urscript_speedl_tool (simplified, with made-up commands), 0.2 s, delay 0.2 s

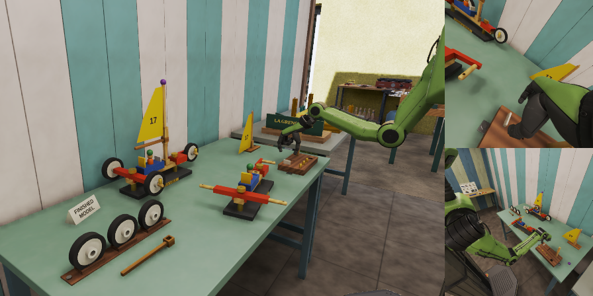R 307 403 1244, 0 100 0, -84 0 54, 34, tips 15 13 124, 15 80 125, 6 43 74, -10 40 66. Base. Camera 493, 1 31 95, 100 -3 0

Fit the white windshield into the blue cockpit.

speedl(in_tool([-0.003, -0.007, 0.071, 0.00, 0.00, 0.00]), a=5)
rq_move(165)
set_thumb([0.000, 0.000, 0.000])
set_index([0.000, 0.000, 0.000])
set_middle([0.000, 0.000, 0.000])
set_ring([0.000, 0.000, 0.000])
set_base([0.000, 0.000, 0.00])
